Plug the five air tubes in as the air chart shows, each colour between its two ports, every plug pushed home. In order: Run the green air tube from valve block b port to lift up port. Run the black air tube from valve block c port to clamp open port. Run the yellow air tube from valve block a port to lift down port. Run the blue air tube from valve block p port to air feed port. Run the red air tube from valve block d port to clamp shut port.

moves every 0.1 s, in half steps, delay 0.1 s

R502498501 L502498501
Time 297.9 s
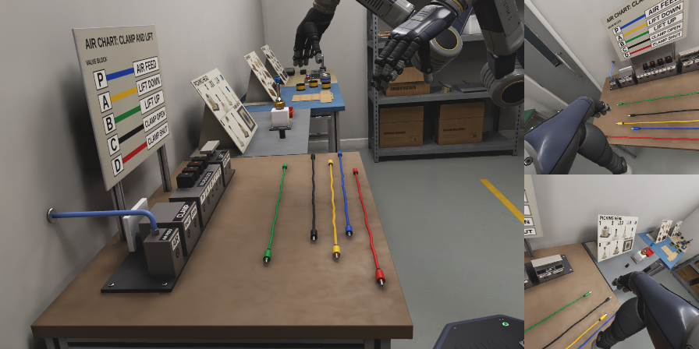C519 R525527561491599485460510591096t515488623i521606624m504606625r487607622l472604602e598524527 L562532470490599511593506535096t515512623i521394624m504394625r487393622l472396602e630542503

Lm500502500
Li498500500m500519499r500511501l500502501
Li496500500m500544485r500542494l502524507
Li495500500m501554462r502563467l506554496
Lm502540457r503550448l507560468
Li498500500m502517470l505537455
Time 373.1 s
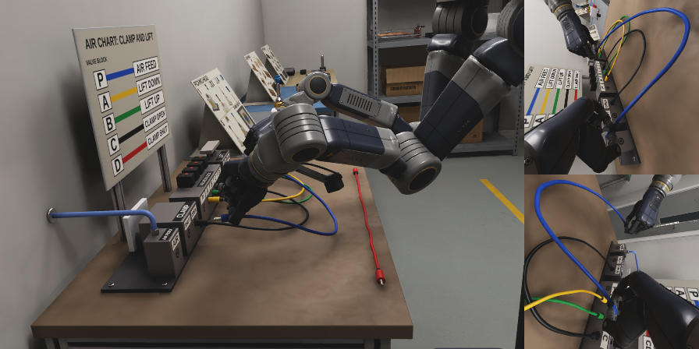C519 R482582499440577521466498406003t518533607i518557608m507545562r490543556l478542551e586575518 L473583435438578498506502400003t518466607i518442608m506455563r490457555l478458550e557566451

R450518439498466501500e445464489 L463518506502528501500
R454520456496470499500 L467518506502522501500t501482489i503518488
R463518475498480499500i504481486 L476516504502512501500t502482489
R474516491498488501500 L484512504t502486492i502514491m500500499
R486512498t502516490i504482487 L493504502499502502500t501488494i501512492
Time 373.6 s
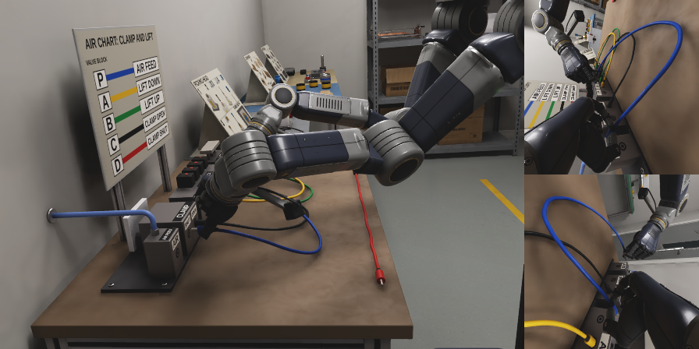C519 R469588484437578504490497401003t517534607i519557609m507545562r490543556l478542551e574567517 L463589436439578512486504401003t517466606i519442608m506455563r490457555l478458550e549560444

R493506502t502511494i503486491 L498502501t501492496i501509495
R498502501500500500500t501507496i502490494m500501500r499500499 L499500502
R499500502 L499500502
hold
hold
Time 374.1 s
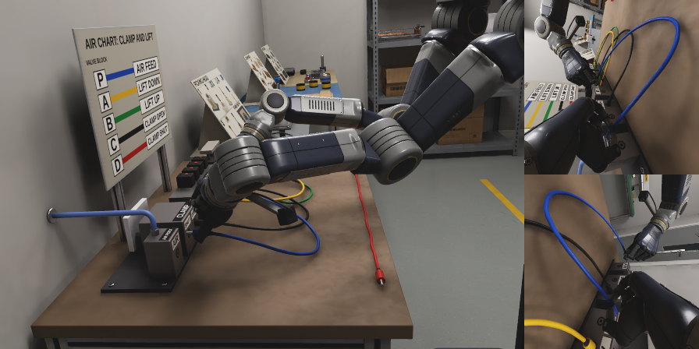C519 R467589484437577503491497400003t517533607i519557609m507546562r489543555l478542551e573566517 L461589436439578512485504401003t517467607i518443608m506455562r490457555l478458550e549559443

hold
hold
L503498503
R503500505 L505498505
hold
L503496503
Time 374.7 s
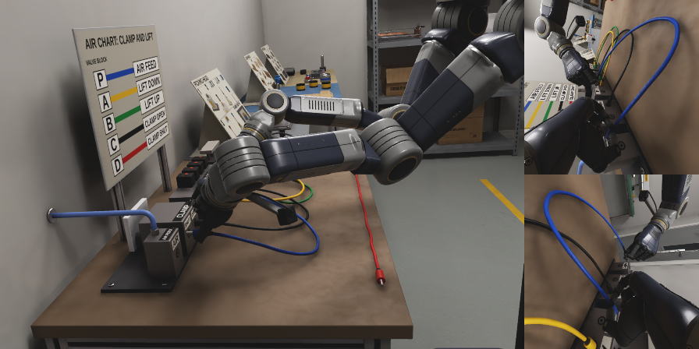C519 R467589484437577503491497400003t517533607i519557609m507546562r489543555l478542551e573566517 L462589437439578512485503401003t517467607i518443608m506455562r490457555l478458550e549559444

hold
hold
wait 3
R501500502 L502500501
R501504502 L502504501501500498500
R501510504 L500512500
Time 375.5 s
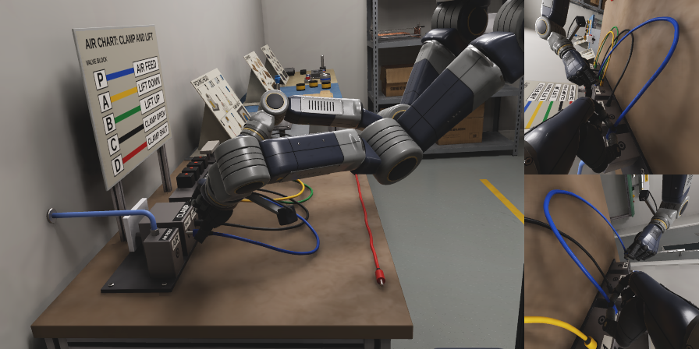C519 R467590484437577503491497400003t517533607i519557609m507546562r489543555l478542551e573566517 L462590436439578512485504401003t517467607i518443608m506455562r490457555l478458550e549559443

R498518506 L496518499499500498500
R496524507501500498500 L494522498499500496500
R494526507499502498500 L492524498499500496500
R494522507499502498500 L492522498499500496500
R494516507 L492518498499500496500
